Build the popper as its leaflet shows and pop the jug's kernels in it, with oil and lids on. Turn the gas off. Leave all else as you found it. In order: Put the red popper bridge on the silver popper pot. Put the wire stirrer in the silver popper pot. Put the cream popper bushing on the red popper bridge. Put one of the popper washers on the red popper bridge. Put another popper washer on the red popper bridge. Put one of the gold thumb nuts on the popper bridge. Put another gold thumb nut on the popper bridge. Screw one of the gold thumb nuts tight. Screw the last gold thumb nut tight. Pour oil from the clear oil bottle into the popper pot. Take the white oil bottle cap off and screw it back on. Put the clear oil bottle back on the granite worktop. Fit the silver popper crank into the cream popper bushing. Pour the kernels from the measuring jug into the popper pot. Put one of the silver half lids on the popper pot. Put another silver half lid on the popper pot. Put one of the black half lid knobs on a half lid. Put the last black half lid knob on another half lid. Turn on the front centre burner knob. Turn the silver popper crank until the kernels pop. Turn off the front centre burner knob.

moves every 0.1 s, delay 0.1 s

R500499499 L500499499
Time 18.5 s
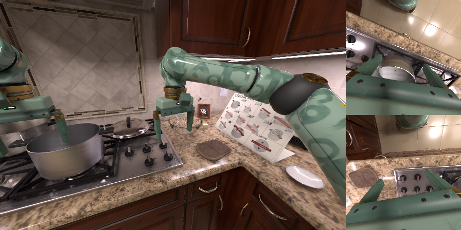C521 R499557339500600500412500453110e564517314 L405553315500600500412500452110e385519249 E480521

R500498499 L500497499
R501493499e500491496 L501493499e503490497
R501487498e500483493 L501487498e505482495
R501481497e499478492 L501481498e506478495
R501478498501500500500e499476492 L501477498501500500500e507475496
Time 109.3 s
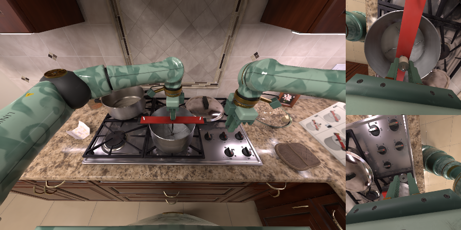C545 R553595321500600500500500400022e614535282 L496602344500600500502500600025e433543308 E500545

L498502500
hold
L498502499
L498502498
L499502498
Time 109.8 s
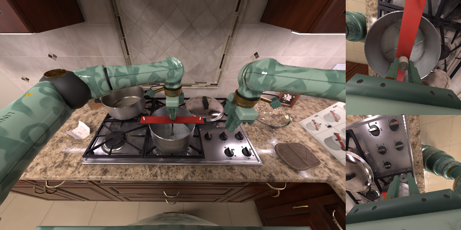C545 R553595321500600500500500400022e613535282 L496602344501600500502500600025e433543308 E500545

L500502498
L501502498
L502502499
L502502500
L501502501
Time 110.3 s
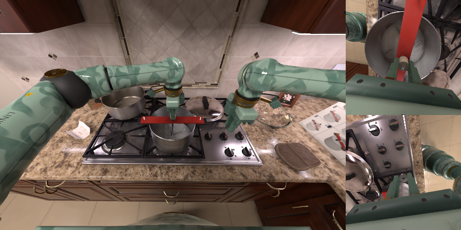C545 R553595321500600500500500400022e614535282 L496602344500600500502500600025e434543308 E500545

hold
L499502502
L498502501
L498502500
L498502498
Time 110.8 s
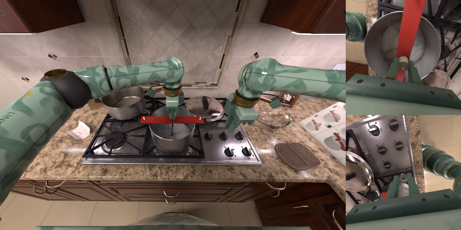C545 R553595321500600500500500400022e613535282 L496602344500600500502500600025e433543308 E500545

L498502497
L500502497
L501502497
L502502498
L503502500
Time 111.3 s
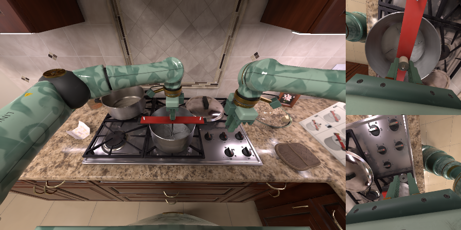C545 R553595321500600500500500400022e614535282 L496602343500600500502500600025e433543308 E500545

L503502501
L502502502
L500502503
L498502503
L497502501
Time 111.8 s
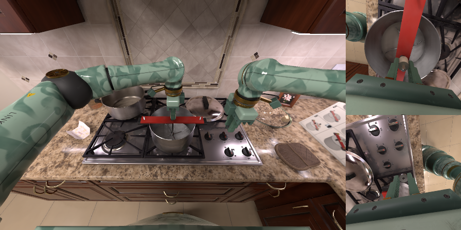C545 R553595321500600500500500400022e614535282 L496602344500600500502500600025e434543308 E500545

L496502499
L497502497
L498502496
L500502496
L502502497
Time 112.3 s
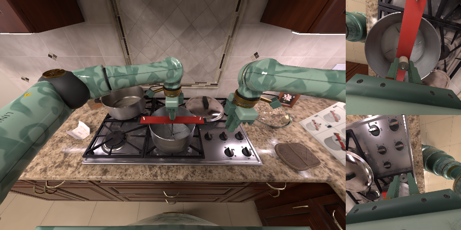C545 R553595321500600500500500400022e614535282 L495602343500600501502499600025e432543308 E500545

L503503498
L504503499
L504503501
L503503503
L500503504
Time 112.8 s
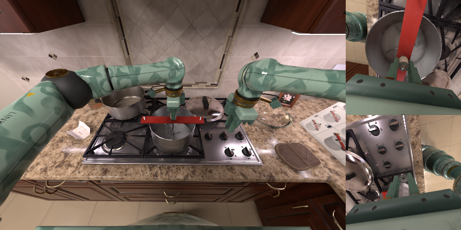C545 R553595321500600501500501400022e614535283 L497602344500600500502500600025e434543308 E500545

L497503503
L495503502
L495503500
L496503497
L497503495
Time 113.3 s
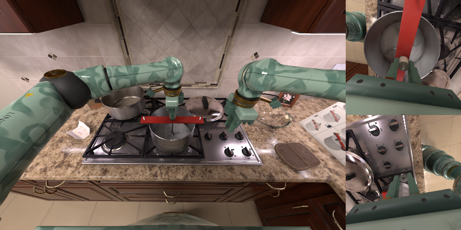C545 R553595321500600500500500400022e613535282 L495602344501600501502499600025e432543308 E500545

L500503495
L502503496
L504503498
L505501500
L504499502
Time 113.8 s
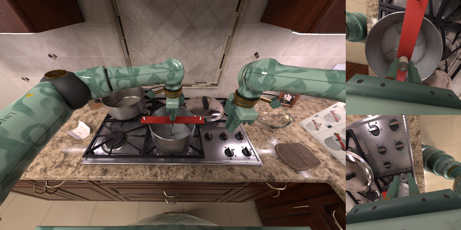C545 R553595321500600500500500400022e614535282 L496603343500600500502500600025e434543308 E500545

L503499504
L500499505
L498499504
L497499501
L498499498
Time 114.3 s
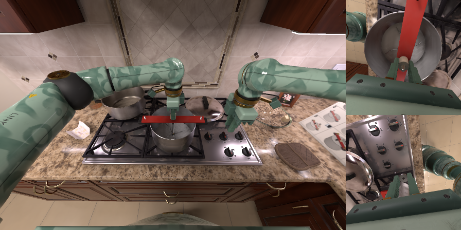C545 R553595321500600500500500400022e613535282 L496603344500600500502500600025e434543308 E500545

L499500497
L499501498
hold
hold
hold
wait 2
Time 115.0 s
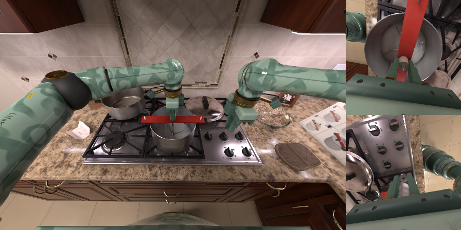C545 R553595321500600500500500400022e614535282 L496604344500600500502500600025e433544308 E500545

hold
L499500500
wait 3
L500502499
L500505499
L500507499
L500509499
hold
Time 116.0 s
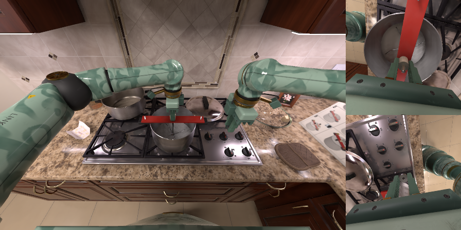C545 R553595321500600501500501400022e614536283 L496604344500600500502500600025e433544308 E500545

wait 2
L499507500
L499505500
L499503500
R497500503 L499501500500500500526
R482501513 L499500500
R466503524 L499497499
R457504530500501500500 L499481499
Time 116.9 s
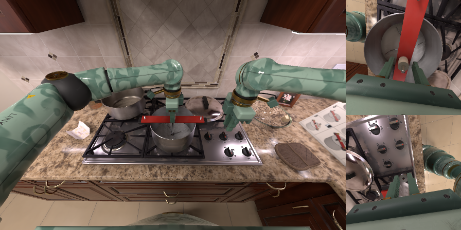C545 R548596325500600500500500400022e606535289 L495604344500600500502500600051e432544308 E500545

R456504531 L498465499
R457503531501501500500 L490459495
R459503529 L478463490
R469502521 L461478484
R481502513 L447492479
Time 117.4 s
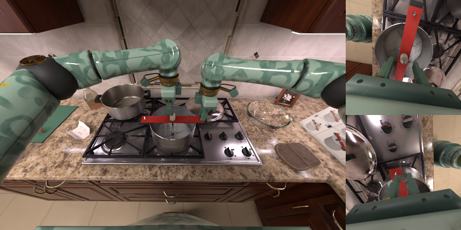C545 R526598341500600499499499400022e584537302 L489587341501600501502499600051e422533306 E500545

R491500506 L442499476499499501500
L441500475
R501499499 L441501475
R501500499 L441501476
L441501476
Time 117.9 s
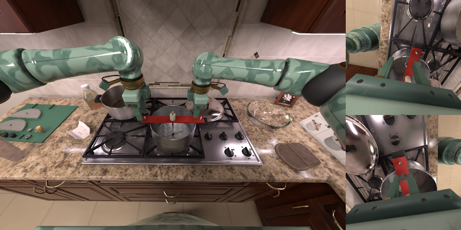C545 R523598343500600500499500400022e582537303 L458587329500600501501499600051e391533293 E500545

L445501477499500500500
L465501485
L488500494
L499500499
hold
